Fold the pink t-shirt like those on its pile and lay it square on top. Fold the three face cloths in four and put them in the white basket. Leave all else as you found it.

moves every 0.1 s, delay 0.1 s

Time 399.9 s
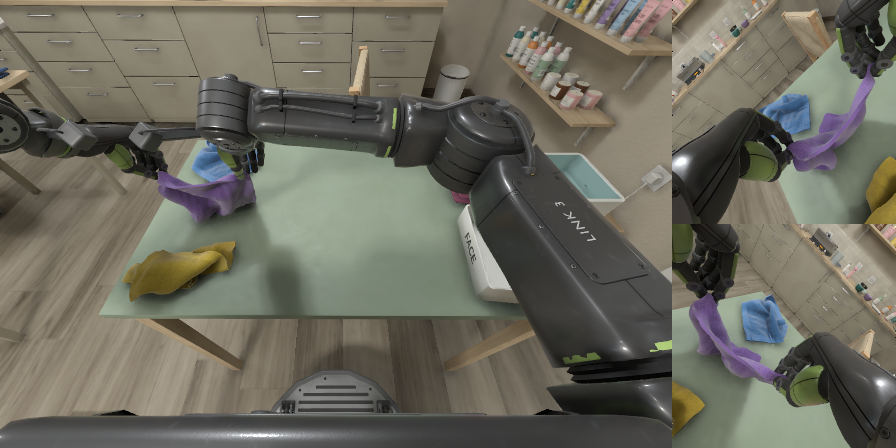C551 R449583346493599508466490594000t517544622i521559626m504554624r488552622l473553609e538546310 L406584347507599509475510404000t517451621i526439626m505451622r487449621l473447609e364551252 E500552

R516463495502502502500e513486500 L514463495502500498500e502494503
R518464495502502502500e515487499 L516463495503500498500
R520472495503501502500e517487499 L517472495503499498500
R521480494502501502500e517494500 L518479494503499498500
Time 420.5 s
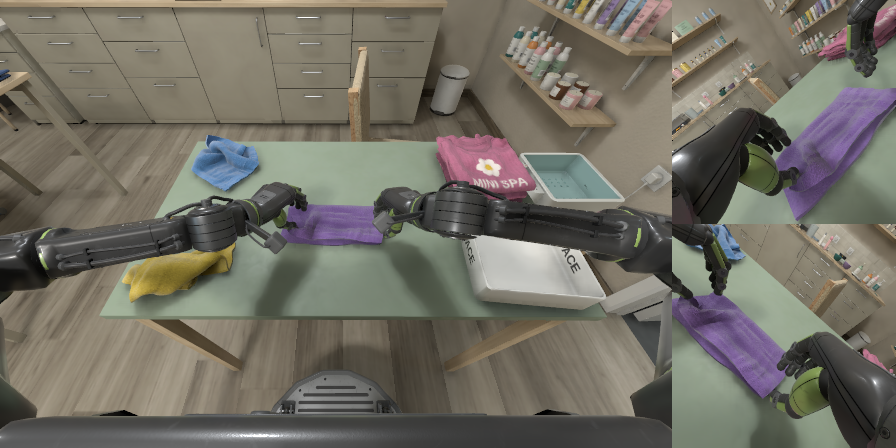C551 R523612334487599511476486596028t514525625i521569625m504569625r488569622l472571609e610565283 L474614344525591532459540418031t515476624i521430625m504430625r487429622l472428609e380570281 E500552

L499507498501501500500
L499510498
L499511497
L499509495e499503498
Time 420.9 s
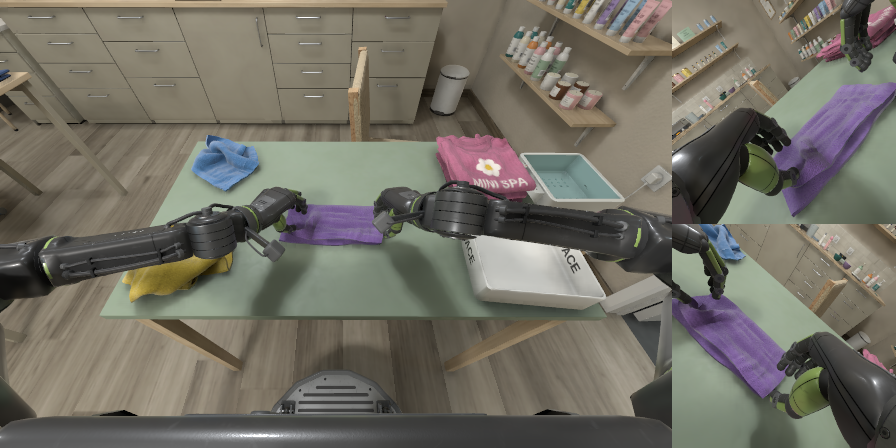C551 R523612334487599511476486596028t514525625i521569625m504569625r488569622l472571609e610565283 L473618344526591534457542420031t515476624i521430625m504430625r487429622l472428609e380572280 E500552

L497505494
L495502492
L494501490
L494500490
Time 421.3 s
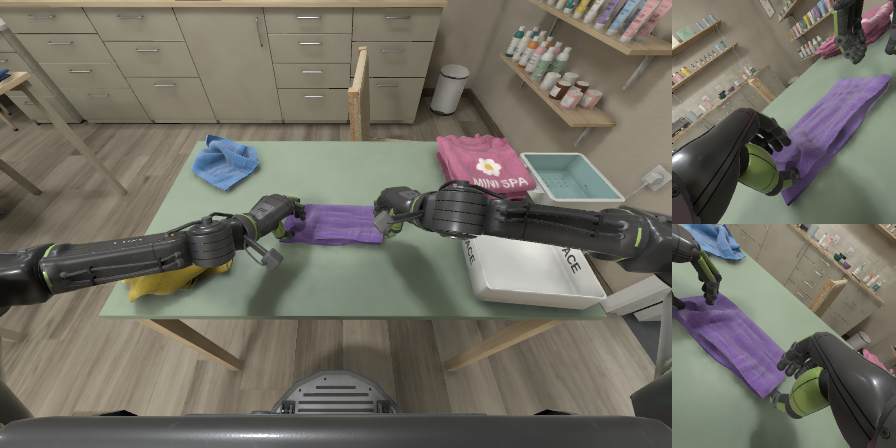C551 R523612334487599511476486596028t514525625i521569625m504569625r488569622l472571609e610565283 L472620342526590534457542420031t515476624i521430625m504430625r487429622l472428609e379573278 E500552

L495499491
L495499492
L496499493
L497499495
